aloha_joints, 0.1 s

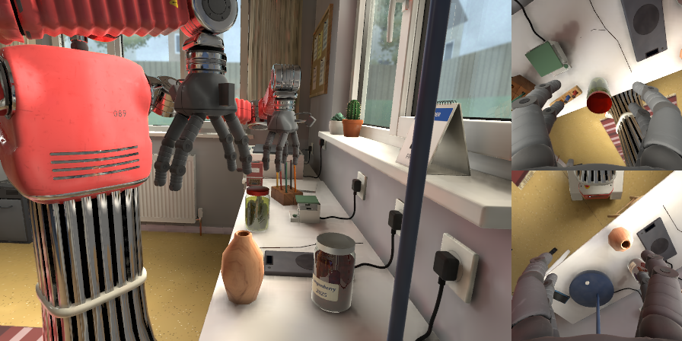R joints 106 15 -84 87 98 -98 -17, 524 -3 264, 0 0 -100, 0 100 0, 126, tips 18 -74 147, 18 74 147, -18 74 147, -18 -74 147. L joints 57 74 -34 123 -89 109 -35, 399 385 213, 0 -1 -100, 19 -98 0, 105, tips 18 60 147, 18 -61 147, -18 -61 147, -18 61 147. Torso joints 335. Camera 877 -310 363, -62 76 -20, 77 64 2
[0.987, 1.293, -0.592, 2.150, -1.562, 1.907, -0.608, 0.83, 0.018, 0.060, 0.147, 0.018, -0.061, 0.147, -0.018, -0.061, 0.147, -0.018, 0.061, 0.147, 1.845, 0.258, -1.473, 1.511, 1.705, -1.712, -0.300, 1.00, 0.018, -0.074, 0.147, 0.018, 0.074, 0.147, -0.018, 0.074, 0.147, -0.018, -0.074, 0.147, 0.335]

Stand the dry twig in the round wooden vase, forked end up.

[1.106, 1.233, -0.762, 2.074, -1.627, 1.872, -0.457, 0.72, 0.018, 0.055, 0.147, 0.018, -0.050, 0.147, -0.018, -0.050, 0.147, -0.018, 0.050, 0.147, 1.843, 0.325, -1.467, 1.619, 1.717, -1.713, -0.258, 1.00, 0.018, -0.074, 0.147, 0.018, 0.074, 0.147, -0.018, 0.074, 0.147, -0.018, -0.074, 0.147, 0.334]
